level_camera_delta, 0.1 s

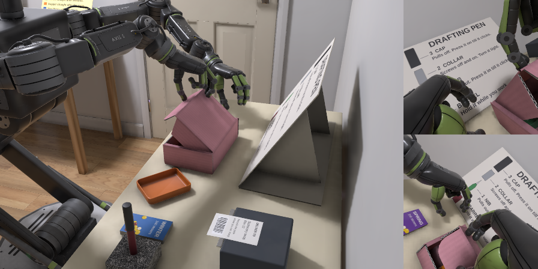R -23 419 962, 13 99 2, 98 -13 16, 50, tips 15 14 125, 24 79 126, 6 79 125, -10 41 66, -21 39 60. L 88 480 1030, 20 81 -55, -69 51 52, 44, tips 15 -17 124, 24 -76 126, 6 -76 125, -10 -40 66, -21 -39 60. Base. Camera 561, -1 49 87, 100 2 0

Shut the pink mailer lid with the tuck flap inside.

R500501500500500500499t500500500i500500499m500499500r500500500l501500499 L510506488513512498501t500501500m500500500r500500500l500501500 B500500500
